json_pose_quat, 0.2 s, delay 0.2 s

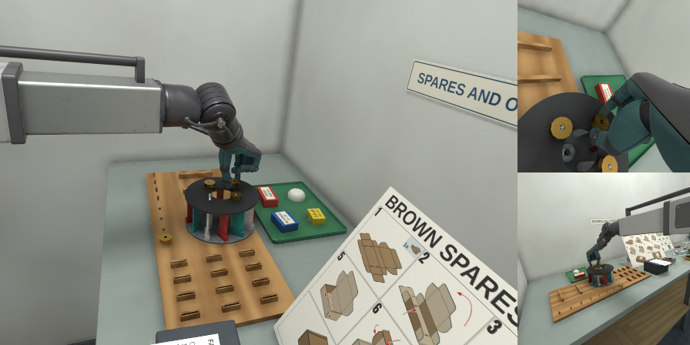R 782 30 961, -1 0 -100, 87 49 -1, 4, tips 15 30 122, 16 66 122, 7 34 81, -9 30 74, -17 31 65. Base. Camera 439 -605 1335, 49 76 -43, 86 -50 9
{"arm": {"position": [0.782, 0.030, 0.961], "rotation": [0.004, -0.504, -0.864, 0.002], "gripper": 0.004, "thumb": [0.015, 0.030, 0.122], "index": [0.016, 0.066, 0.122], "middle": [0.007, 0.034, 0.081], "ring": [-0.009, 0.030, 0.074], "little": [-0.017, 0.031, 0.065]}, "base": [0.000, 0.000, 0.000]}

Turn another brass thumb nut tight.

{"arm": {"position": [0.784, 0.030, 0.962], "rotation": [0.002, -0.830, -0.557, 0.000], "gripper": 0.000, "thumb": [0.016, 0.042, 0.117], "index": [0.017, 0.054, 0.120], "middle": [0.007, 0.032, 0.075], "ring": [-0.009, 0.029, 0.068], "little": [-0.016, 0.030, 0.060]}}
